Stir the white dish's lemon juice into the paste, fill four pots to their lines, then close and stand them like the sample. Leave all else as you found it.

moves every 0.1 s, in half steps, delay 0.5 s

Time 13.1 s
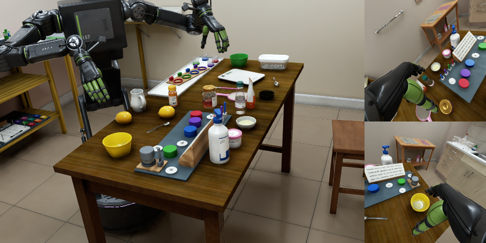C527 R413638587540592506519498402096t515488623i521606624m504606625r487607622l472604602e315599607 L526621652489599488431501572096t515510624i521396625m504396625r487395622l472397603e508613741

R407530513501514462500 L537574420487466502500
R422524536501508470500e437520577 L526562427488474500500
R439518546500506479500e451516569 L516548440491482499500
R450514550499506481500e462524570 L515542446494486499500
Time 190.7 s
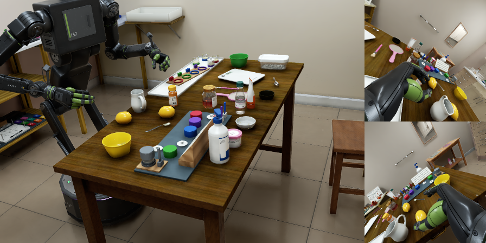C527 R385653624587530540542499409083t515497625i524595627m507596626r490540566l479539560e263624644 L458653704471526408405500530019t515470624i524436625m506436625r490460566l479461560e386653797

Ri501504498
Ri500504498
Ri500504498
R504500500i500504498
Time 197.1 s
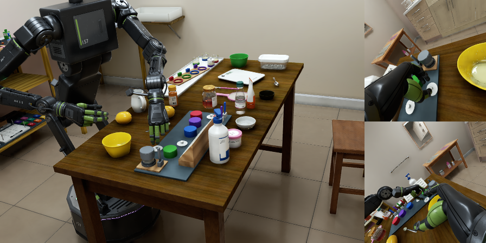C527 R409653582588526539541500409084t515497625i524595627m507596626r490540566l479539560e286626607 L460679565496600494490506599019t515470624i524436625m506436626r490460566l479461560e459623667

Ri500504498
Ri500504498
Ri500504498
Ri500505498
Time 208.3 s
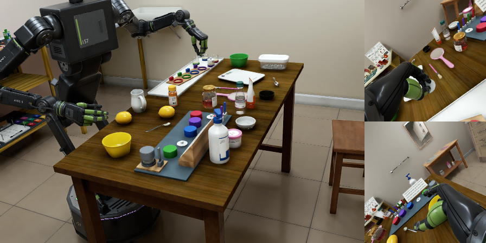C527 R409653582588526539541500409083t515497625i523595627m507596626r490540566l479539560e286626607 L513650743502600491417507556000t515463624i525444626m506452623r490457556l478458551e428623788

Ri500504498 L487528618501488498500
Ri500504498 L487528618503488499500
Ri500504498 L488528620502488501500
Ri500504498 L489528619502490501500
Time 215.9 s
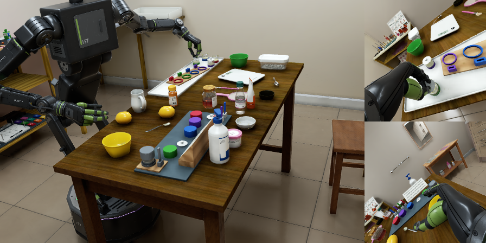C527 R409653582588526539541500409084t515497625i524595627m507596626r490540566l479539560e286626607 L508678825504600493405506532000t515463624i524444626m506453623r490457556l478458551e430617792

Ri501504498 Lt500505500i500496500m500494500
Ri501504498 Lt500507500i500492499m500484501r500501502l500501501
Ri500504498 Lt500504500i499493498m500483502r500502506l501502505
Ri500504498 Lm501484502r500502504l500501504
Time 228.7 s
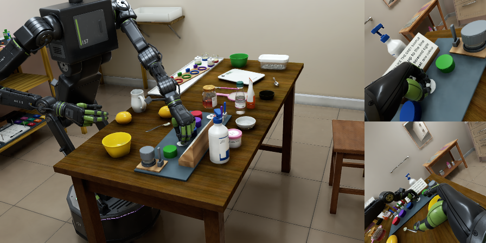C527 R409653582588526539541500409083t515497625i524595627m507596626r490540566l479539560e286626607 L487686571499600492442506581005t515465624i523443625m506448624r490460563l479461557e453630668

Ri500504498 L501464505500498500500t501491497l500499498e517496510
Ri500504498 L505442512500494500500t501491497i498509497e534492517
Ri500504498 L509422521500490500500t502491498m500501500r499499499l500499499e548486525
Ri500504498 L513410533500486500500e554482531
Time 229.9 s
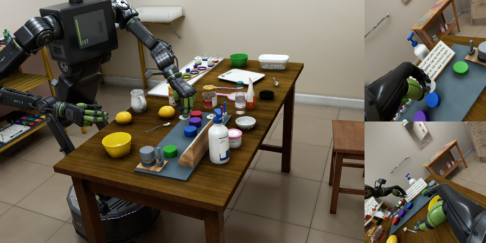C527 R409653582588526540541500409083t515497625i524595627m507596626r490540566l479539560e286626607 L491660585501600491429507570000t514463623i524444626m506453624r490458556l478458551e467629680

Ri500504498 L537494623502478501500
Ri501504498 L538492626502478501500
Ri501504498 L538492626502478501500
Ri501504498 L538494626500478500500
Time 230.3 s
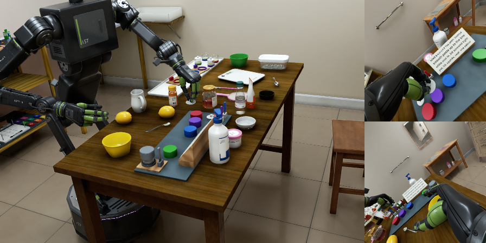C527 R409653582588526540541500409084t515497625i523595627m507596626r490540566l479539560e286626607 L499657609502600492419507558000t514463624i523444626m506453624r490458556l478458551e472635698

Ri500504498 L537494623500480500500e499482606
Ri500504498 L536492625500478500500t504489497i498512496r500499500e497474605
Ri500505498 L537492623502478501500e492468602
Ri500505498 L536494622502480501500
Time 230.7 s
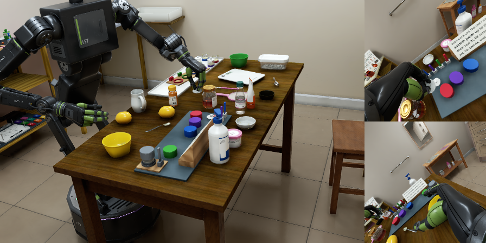C527 R409653582588526540541500409083t515497625i524595627m507596626r490540566l479539560e286626607 L506655636503600492411506544000t514463624i523444626m506453624r490458556l478458551e474638719

Ri500505498 L536492622500480500500
Ri501504498 L536492622500478500500t504493498i497509496
Ri501504498 L534494624502478501500
Ri501504498 L530494624502480501500i498510496
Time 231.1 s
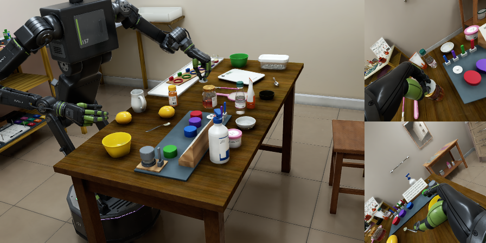C527 R409653582588526539541500409083t515497625i523595627m507596626r490540566l479539560e286626607 L514654662504600493405506530000t514463624i524444626m506453624r490457556l478458551e473634742

Ri500504498 L526492623500482500500i498510496e450454578
Ri500504498 L522492621501482498500t504490497i498511496e436488558
Ri500504498 L520492625503482499500t504489496m500501499
Ri500504498 L519492627502482501500t504488496i497512496
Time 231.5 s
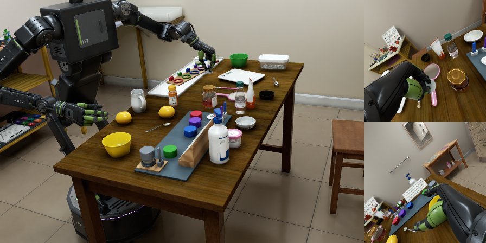C527 R409653582588526540541500409084t515497625i523595627m507596626r490540566l479539560e286626607 L521653685505600493402506516000t514463624i524445626m506453624r490457556l478458551e469625763

Ri500504498 L520494629502482501500t504489496m500502498
Ri501504498 L519494627503484499500i497512495m500502499
Ri501505498 L520494625503484499500
Ri501505498 L518496624500484500500e461506512
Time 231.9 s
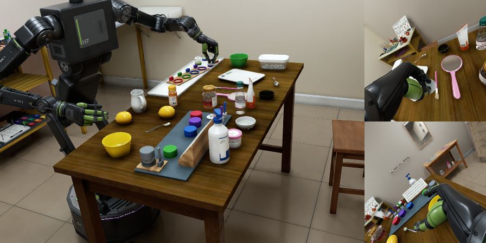C527 R409653582588526539541500409083t515497625i523595627m507596626r490540566l479539560e286626607 L527652715506600494400506501000t515464624i524445626m506454624r490457556l478458551e458616780

Ri500505498 L517502623500484500500e468502511
Ri500504498 L514510624503484499500e472502509
Ri500504498 L510516622503484499500e476502505
Ri500504498 L509522621501484498500e482502503
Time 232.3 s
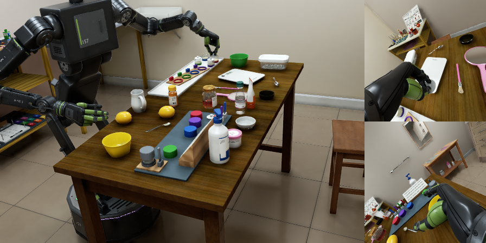C527 R409653582588526539541500409083t515497625i524595627m507596626r490540566l479539560e286626607 L532650743506600495401506489000t515464624i525445626m506455623r490457556l478458551e444621785

Ri500504498 L509526621501486498500
Ri501504498 L507530620502486501500
Ri501504498 L507530620502486501500
Ri501504498 L508528618501486498500
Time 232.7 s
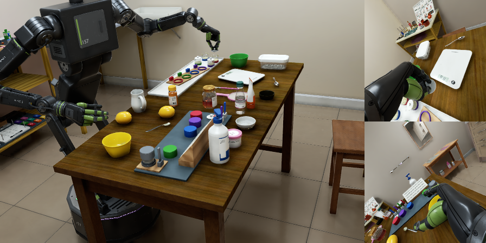C527 R409653582588526539541500409084t515497625i523595627m507596626r490540566l479539560e286626607 L535652770507600496403506478000t515464624i525445626m506455623r490457556l478458551e437622787

Ri500504498 L507528615501486498500
Ri500504498 L507530608503488499500
Ri500505498 L506534594503490499500
Ri500505498 L505538568503492499500
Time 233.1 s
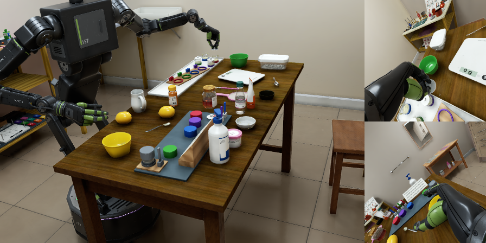C527 R409653582588526539541500409083t515497625i524595627m507596626r490540566l479539560e286626607 L537658797507600497406505467000t515464624i525445626m506455623r490457556l478458551e435622788

Ri501505498 L504536541503494499500
Ri501504498 L503530518
Ri501504498 L502518504t504490497i497510496m500499500
Ri500504498 L501508498t503493498i497508497m500498501
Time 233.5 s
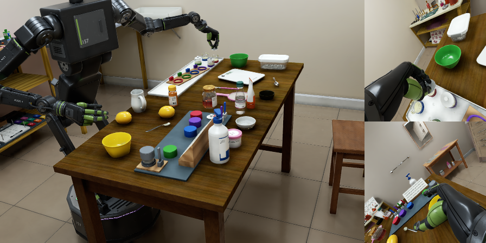C527 R409653583588526539541500409083t515497625i523595627m507596626r490540566l479539560e286626607 L538665822507600497409506459000t516464624i525445626m506455623r490457556l478458551e440619788

Ri500504498
Ri500504498 L500500496
Ri500504498
Ri500504498
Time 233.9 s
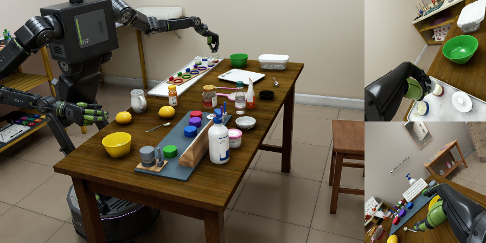C527 R409653582588526539541500409084t515497625i524595627m507596626r490540566l479539560e286626607 L538673830508600498411506456000t516464624i525445626m506455623r490457556l478458551e446619785

Ri500504498
Ri501505498
Ri501505498
Ri501505498 L500496496
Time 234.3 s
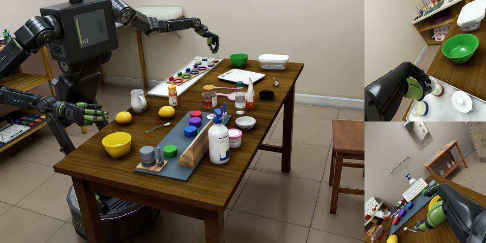C527 R409653582588526539541500409083t515497625i524595627m507596626r490540566l479539560e286626607 L538674830508600498411506456000t517464624i524445626m505455623r490457556l478458551e447619785

Ri500504498 L500496493
Ri500504498 Lt500492498
Ri500504498
Ri500504498
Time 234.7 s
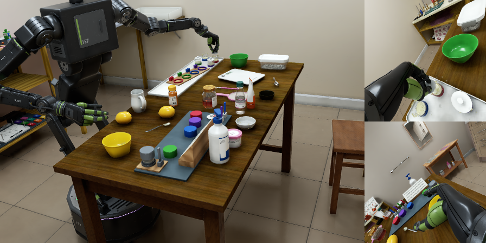C527 R409653582588526539541500409083t515497625i524595627m507596626r490540566l479539560e286626607 L539674830508600498411506456000t517464624i524445626m505455623r490457556l478458551e447619785

Ri501504498
Ri501504498 Lm501497502
Ri501504498
Ri500504498
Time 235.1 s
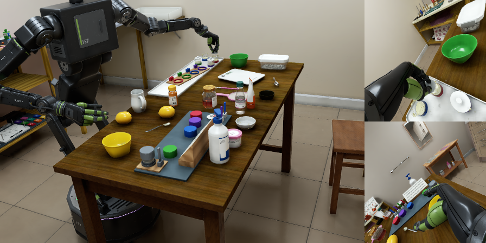C527 R409653582588526539541500409084t515497625i523595627m507596626r490540566l479539560e286626607 L538674829508600498411506456000t517464624i524445626m505455623r490457556l478458551e446619785

Ri500504498
Ri500505498
Ri500505498
Ri500505498
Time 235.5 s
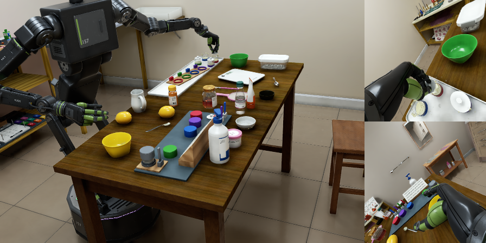C527 R409653582588526539541500409083t515497625i524595627m507596626r490540566l479539560e286626607 L538674829508600498411506456000t516464624i524445626m506455622r490457556l478458551e446619785

Ri501504498 L500500496t500491497i497510496
Ri501504498 L501504494i497511496
Ri501504498 L501508494t500491497
Ri500504498 L501508494t499493497i500503499m499502498
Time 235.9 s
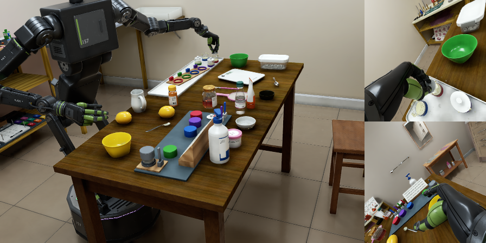C527 R409653582588526539541500409083t515497625i523595627m507596626r490540566l479539560e286626607 L539674829508600498411506456000t517464624i524444626m506455623r490457556l478458551e446619785

Ri500504498 L502508497t500491497i500503499m499503498
Ri500504498 L501506498
Ri500504498 L500506500
Ri500504498
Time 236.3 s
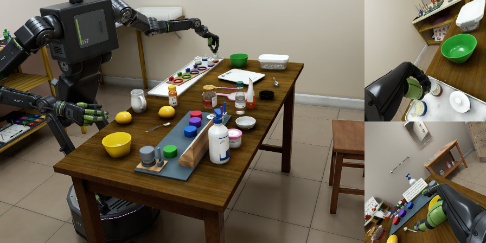C527 R409653582588526539541500409084t515497625i524595627m507596626r490540566l479539560e286626607 L539674829508600498411506456000t517461623i522450624m506453624r490457556l478458551e446620785

Ri501504498
Ri501505498 L501500498
Ri501505498 L501500498500500500500
Ri500505498 Lt500492497i500502499
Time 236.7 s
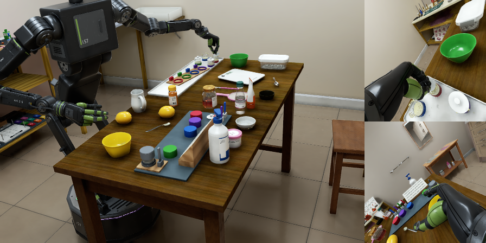C527 R409653582588526539541500409083t515497625i523595627m507596626r490540566l479539560e286626607 L539676829508600498411507456000t516460623i523452624m505454623r490457556l478458551e447620784

Ri500504498 Li500502499
Ri500504498 Li500501499
Ri500504498 Lt499499499i500498500m500499500r500499498l500499499
Ri500504498 Lt499502500i500497501m501498501r500500501l500500501
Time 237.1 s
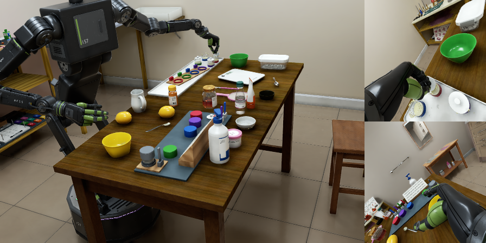C527 R409653582588526539541500409083t515497625i524595627m507596626r490540566l479539560e286626607 L539676829508600498411506456000t516460623i523451624m505454623r490457556l478458551e447620784

Ri501504498 Lr500501502l501501502
Ri501504498 Lt499500500r500502504l501502503
Ri501504498 Li501498501l501501503
Ri500504498 Li501499501r500501502
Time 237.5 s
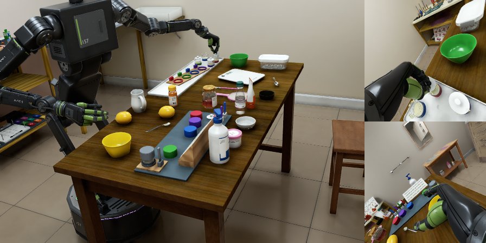C527 R409653582588526539541500409084t515497625i523595627m507596626r490540566l479539560e286626607 L539676829509600498411507456000t516460623i523451624m505453623r490457556l478458551e447620784

Ri500504498 Lt499499500i500499501l500500501
Ri500505498
Ri500505498 Lt499498500
Ri500505498
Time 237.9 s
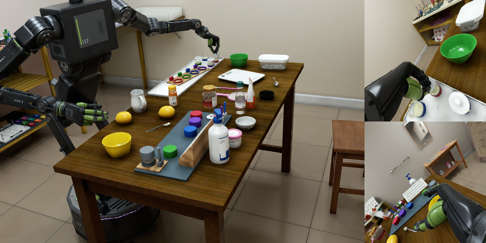C527 R409653582588526539541500409083t515497625i524595627m507596626r490540566l479539560e286626607 L539676829509600498411507456000t515462623i523450624m506452624r490458558l479459553e447620784

Ri501504498 Lr500500501
Ri501504498
Ri501504498
Ri500504498
